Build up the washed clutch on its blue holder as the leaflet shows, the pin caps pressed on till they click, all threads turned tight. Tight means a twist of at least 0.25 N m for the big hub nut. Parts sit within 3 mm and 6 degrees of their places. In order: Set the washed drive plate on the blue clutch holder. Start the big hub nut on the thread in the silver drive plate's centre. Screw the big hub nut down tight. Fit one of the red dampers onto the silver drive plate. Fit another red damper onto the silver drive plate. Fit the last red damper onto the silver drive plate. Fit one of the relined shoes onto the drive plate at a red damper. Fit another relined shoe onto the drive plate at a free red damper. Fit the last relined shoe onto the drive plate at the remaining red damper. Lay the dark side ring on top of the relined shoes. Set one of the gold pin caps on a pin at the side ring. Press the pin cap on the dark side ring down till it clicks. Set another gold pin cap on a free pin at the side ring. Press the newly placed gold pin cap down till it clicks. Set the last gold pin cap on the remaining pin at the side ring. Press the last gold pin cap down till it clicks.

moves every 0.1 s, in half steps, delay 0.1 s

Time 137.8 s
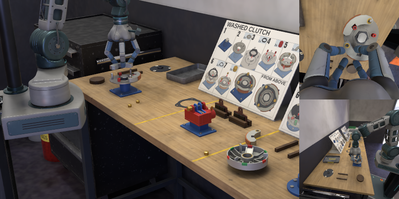C520 R462635727499600495400499494039t500472655i532500657m500530656r483500651e412536690

hold
R501502498499500502500
R501508498
R500512500
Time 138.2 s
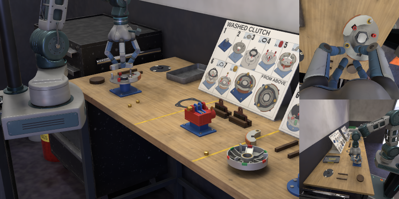C520 R462635727499600495400499494039t500472655i532500657m500530656r483500651e413536690

R498516499
R498522499
R500528500
R502528501
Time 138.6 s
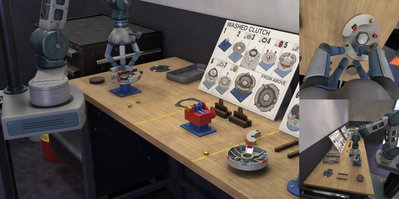C520 R462639727499600495400498494039t500472655i532500657m500530656r483500651e414537691

R500522500
hold
hold
hold
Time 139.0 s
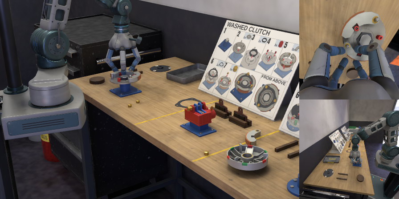C520 R462643727499600495400498494038t500472655i532500657m500530656r483500651e416538693

Rt500506498i483500493
Rt500503499i488500495m500491497r495500502
Rt500497501i496500498m500499499r488500504
Rt500493502i502500500m500505501r483500505
Rt500492502i502500500m500506501r486500504
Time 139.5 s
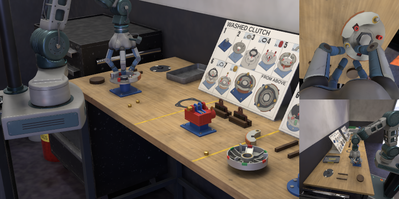C520 R462643727499600495400498494040t500472655i533500657m500530656r479500653e416538693

Rt500493502i502500501m500506502r491500503
R500496500t500492501i507500501m500510502r491500502
R500472500t500493500i511500500m500508501r491500501e482500494
R502442497501504498500i511500500
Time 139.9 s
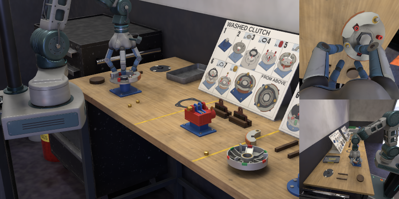C520 R462643727499600495400498494056t500462658i535500657m500537658r465500657e416538693

R511420481516522489500i505500500
R524414463533544480500i499500500
R531430447544562477500i498500500
R537452441547572479500
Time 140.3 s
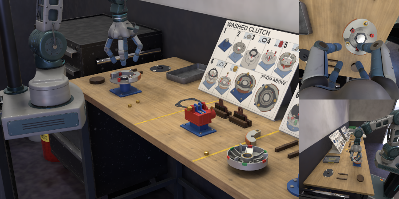C520 R465626722509599510402507516067t500457657i544500658m500543658r458500658e400534680

R544470438548574482500
R546478434548574486500
R548484431548574489500e469500517
R552488428546574492500e494494515
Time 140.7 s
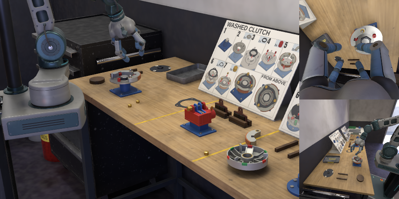C520 R474620711530590530422505562067t500457657i543500658m500543658r457500658e389535678

R553488422545574494500e510496511
R557490420546574497500e521498508
R558494421546574501500e532498500
R557496420545572503500e541498497
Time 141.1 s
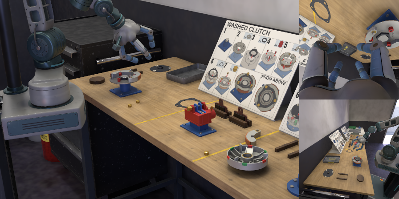C520 R486617696553577537465480591067t500457657i543500658m500543658r457500658e390534680

R559496419544570505500
R561496420544570508500
R562498418542570511500
R562498418542568511500
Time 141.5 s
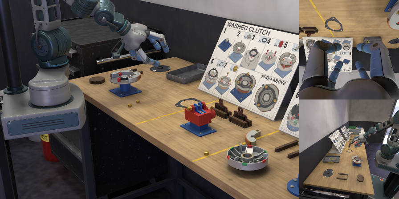C520 R499616679567568529514450585067t500457657i543500658m500543658r457500658e400534680

R562500418546568509500
R562500418548568505500
R563500416549566503500
R563502416550566502500
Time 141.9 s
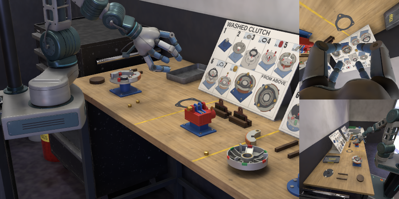C520 R512616661574565516553429547067t500457657i543500658m500543658r457500658e412534677

R563504416551566500500
R562504418553564496500
R562506418555564497500
R562506418555564497500
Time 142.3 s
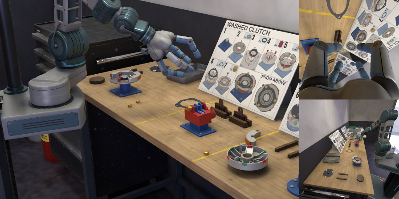C520 R526616643578562504562422490067t500457657i543500658m500543658r457500658e426535670

R564508419555564502500
R563510421556562507500
R562512423556564515500
R559512423555564521500
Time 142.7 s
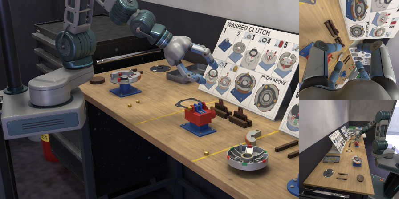C520 R539618626576565493546440435067t500457657i543500658m500543658r457500658e440537661

R557514427552566526500
R558516430550568529500
R556522433545570534500
R552526435542570539500
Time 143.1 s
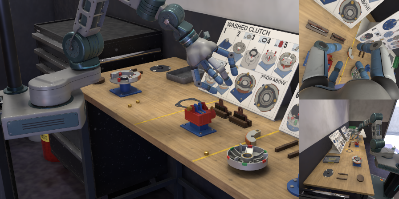C520 R551622610557581489513478403067t500457657i543500658m500543658r457500658e457541651

R543536439538570541500
R535546444534570545500
R540562452527564544500
R548574458520554542500
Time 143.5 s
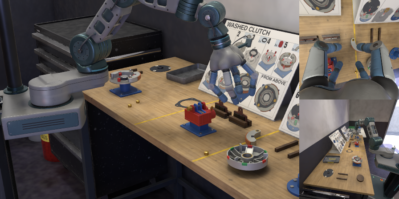C520 R559630597524597493465502406067t500457657i543500658m500543658r457500658e481553634

R535576472512536530500
R517566487505518515500
R504536498501506503500
R501512503
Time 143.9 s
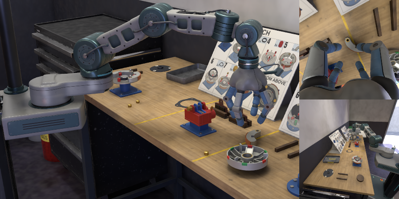C520 R566645590500600500439500421067t500457657i543500658m500543658r457500658e500572620

hold
hold
R500498500500500500500
R501500498
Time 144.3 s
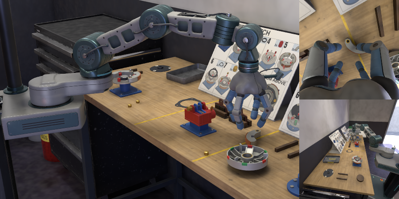C520 R566647591500600500439500421067t500457657i543500658m500543658r457500658e500573620

hold
R500500500
R500506500
R503522499
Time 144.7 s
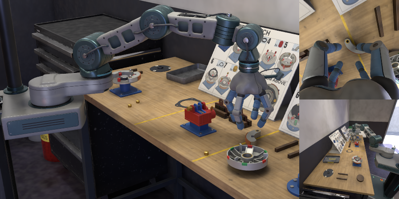C520 R566647591500600500439500421067t500457657i543500658m500543658r457500658e500573620

R504534498500498500500
R504536498
R501532498
R500528500
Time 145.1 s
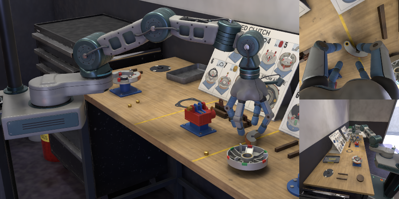C520 R566653590500600500439500421067t500457657i543500658m500543658r457500658e501576619

R500520500
R500510500
hold
hold
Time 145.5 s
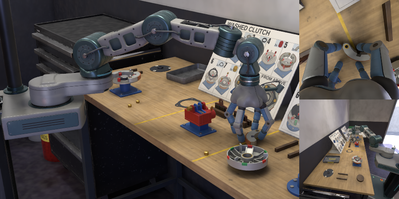C520 R566657590500600500439500420067t500457657i543500658m500543658r457500658e502577619

Rt500511500i489500500m500488500r511500500
Rt500512500i488500500m500487500r513500500
Rt500512500i488500500m500487500r513500500
Rt500505500i494500500m500497499r505500500
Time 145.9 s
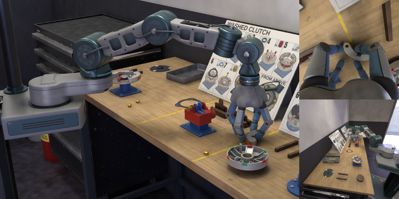C520 R566657590500600500439500420046t500468658i534500658m500533658r468500658e502577619

Rt500502498i494500497m500493496r505500497
Rt500506496i487500494m500487493r510500494
Rt500509495i483500492m500482492r514500493
hold
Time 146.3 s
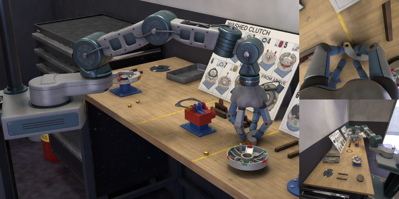C520 R566657590500600500439500420041t500470656i533500657m500530656r476500654e502577619

R500498500t500509497i482500493m500483494r507500497
R500494500r503500499
R500486500e498500503
R500476500e498498503
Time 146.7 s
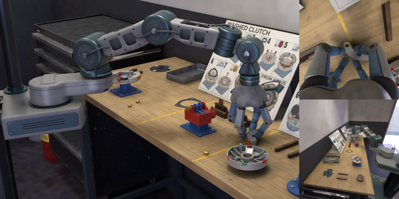C520 R566656590500600500439500421038t500472655i533500657m500529656r485500650e502577619

R500470500
R500468500
R500474500
R500486500
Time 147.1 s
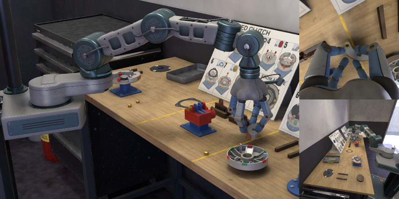C520 R566651590500600500439500420037t500473655i533500657m500529656r485500650e501576619

hold
hold
R496472502500498500500
R489442510500496500500
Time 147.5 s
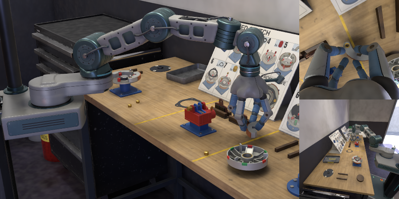C520 R566649590500600500439500420037t500473655i533500657m500529656r485500650e501575619

R472420528500490500500
R452418546500482500500
R435430564501478498500
R424448574500476500500
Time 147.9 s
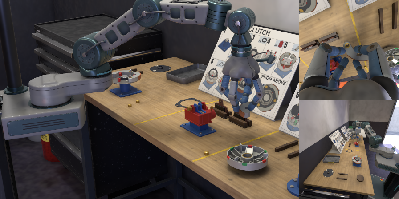C520 R559634597501600500447500415037t500473655i533500657m500529656r485500650e495564625

R417462579500474500500
R415472582500472500500
R414480584500474500500
R414484584499474502500
